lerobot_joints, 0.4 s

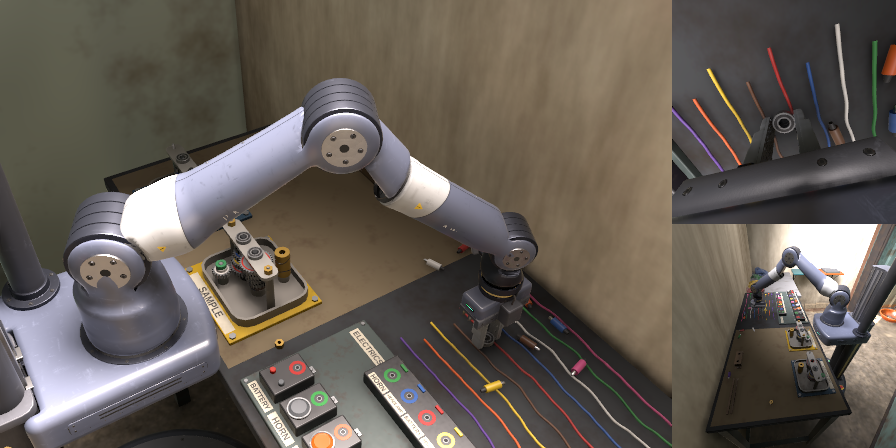R joints 27 65 60 0 55 63, 577 -262 19, 1 0 -100, 100 0 1, 27. Torso joints 585. Base. Camera -48 -752 939, 40 63 -67, 85 -53 1
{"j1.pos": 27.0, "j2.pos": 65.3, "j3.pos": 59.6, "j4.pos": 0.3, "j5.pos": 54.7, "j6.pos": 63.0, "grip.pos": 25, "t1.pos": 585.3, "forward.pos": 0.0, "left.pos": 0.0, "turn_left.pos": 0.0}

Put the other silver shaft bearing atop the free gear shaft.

{"j1.pos": 27.0, "j2.pos": 63.8, "j3.pos": 59.9, "j4.pos": 0.3, "j5.pos": 55.9, "j6.pos": 63.0, "grip.pos": 1, "t1.pos": 585.4, "forward.pos": -0.1, "left.pos": -0.1, "turn_left.pos": 0.0}
